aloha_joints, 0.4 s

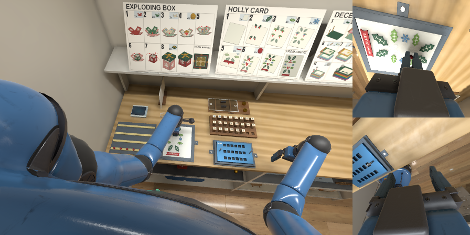R joints 19 18 79 0 -97 -19, 521 -367 116, 0 0 -100, 0 -100 0, 94. L joints -2 11 74 0 -85 109, 501 202 34, 0 0 -100, 95 30 0, 10. Torso joints 814. Base. Head 23 58. Camera 94 27 919, 49 21 -85, 39 -92 0
[-0.032, 0.197, 1.284, -0.001, -1.480, 1.908, 0.11, 0.331, 0.313, 1.381, 0.000, -1.694, -0.331, 1.00, 0.814, 0.000, 0.000, 0.000, 0.398, 1.011]

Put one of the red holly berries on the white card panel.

[-0.033, 0.199, 1.271, 0.000, -1.469, 1.909, 0.06, 0.331, 0.312, 1.382, 0.000, -1.694, -0.331, 1.00, 0.814, 0.000, 0.000, 0.000, 0.397, 1.011]
